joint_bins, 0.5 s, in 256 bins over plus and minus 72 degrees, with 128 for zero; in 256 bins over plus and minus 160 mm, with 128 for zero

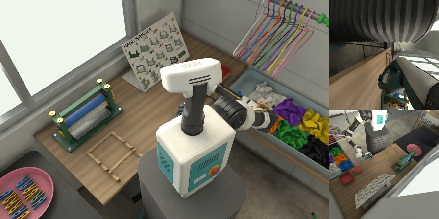R joints -7 49 111 107 -78 -135, 353 -232 59, 53 52 -67, -66 75 6, 8, tips 15 31 124, 16 62 124, 7 45 62, -10 43 56, -22 42 51. Torso joints 364. Base. Camera -380 344 1255, 52 -34 -78, -55 -83 0

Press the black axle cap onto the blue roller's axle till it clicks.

151 101 106 127 131 167 0 128 128 128 128 128 128 128 128 128 128 128 128 128 128 128 128 128 128 128
